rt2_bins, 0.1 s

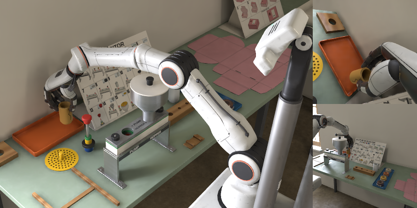R 852 45 122, -3 -18 -98, 93 36 -10, 43, tips 22 37 176, 30 100 178, 6 102 178, -18 96 173, -39 99 155. Base. Camera -334 1040 1276, 48 -65 -60, -79 -61 3

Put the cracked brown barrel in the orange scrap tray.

0 128 127 125 128 128 128 202 128 128 128 128 128 128 128 128 128 128 128 128 128 128 128 128 128 128
